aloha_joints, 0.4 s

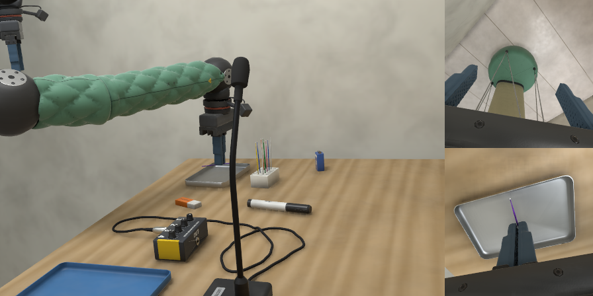R joints 52 32 -55 74 59 -91 -106, 902 -268 47, -3 3 -100, -68 -73 0, 2. L joints 140 8 -143 141 105 -29 100, 443 37 306, 0 0 -100, 0 -100 0, 110. Torso joints 803. Camera 579 -1492 369, 25 94 -23, 96 -28 -8
[2.451, 0.136, -2.488, 2.468, 1.830, -0.511, 1.744, 1.00, 0.901, 0.562, -0.964, 1.285, 1.023, -1.597, -1.846, 0.01, 0.803]

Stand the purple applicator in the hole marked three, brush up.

[2.450, 0.137, -2.489, 2.466, 1.831, -0.512, 1.742, 1.00, 0.916, 0.610, -1.042, 1.442, 0.791, -1.569, -1.714, 0.05, 0.803]
